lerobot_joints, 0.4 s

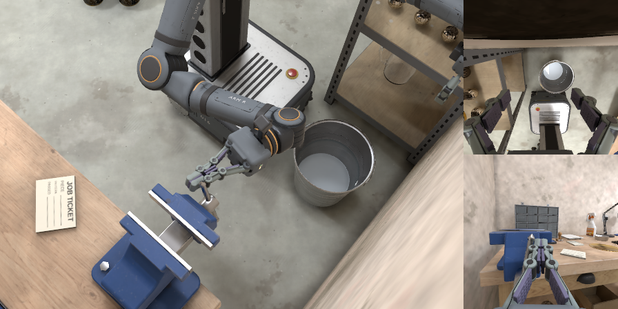R joints 4 48 105 -61 -108 70, 388 -614 983, -19 -95 25, -98 19 0, 0. L joints 49 -16 54 -11 -104 10, 622 76 715, 0 0 -100, 0 -100 0, 106. Torso joints 539. Camera 631 -816 1795, -26 32 -91, 75 66 2
{"right_j1.pos": 4.4, "right_j2.pos": 48.0, "right_j3.pos": 105.3, "right_j4.pos": -60.9, "right_j5.pos": -107.6, "right_j6.pos": 69.7, "right_grip.pos": 0, "left_j1.pos": 49.1, "left_j2.pos": -15.8, "left_j3.pos": 53.9, "left_j4.pos": -10.7, "left_j5.pos": -103.8, "left_j6.pos": 9.5, "left_grip.pos": 100, "t1.pos": 538.5}

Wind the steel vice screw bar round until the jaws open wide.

{"right_j1.pos": 24.4, "right_j2.pos": 26.9, "right_j3.pos": 77.7, "right_j4.pos": -80.8, "right_j5.pos": -91.4, "right_j6.pos": 76.0, "right_grip.pos": 0, "left_j1.pos": 49.5, "left_j2.pos": -15.9, "left_j3.pos": 53.1, "left_j4.pos": -10.7, "left_j5.pos": -103.4, "left_j6.pos": 9.8, "left_grip.pos": 100, "t1.pos": 538.6}
